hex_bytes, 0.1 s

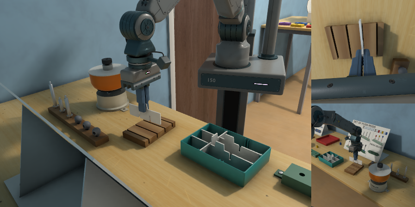R -51 317 653, 0 100 -1, -63 -1 -77, 2. Camera 410, -2 43 90, 100 5 0

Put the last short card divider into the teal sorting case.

8807FA7857F980672BFF9
